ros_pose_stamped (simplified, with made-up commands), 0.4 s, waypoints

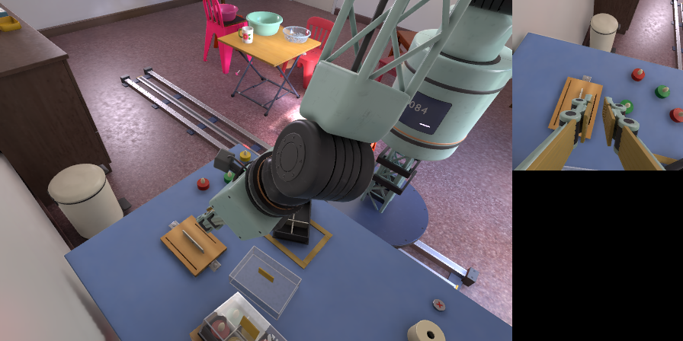R 861 -175 89, 5 -56 -83, -99 -12 1, 20. Camera 1066 104 588, -54 -44 -72, -68 73 6
pose: {position: {x: 0.8607, y: -0.1753, z: 0.0888}, orientation: {x: 0.716, y: -0.634, z: 0.214, w: 0.199}}
gripper: {position: 0.0201}

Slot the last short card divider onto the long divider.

pose: {position: {x: 0.9002, y: -0.2039, z: 0.0727}, orientation: {x: 0.677, y: -0.672, z: 0.216, w: 0.208}}
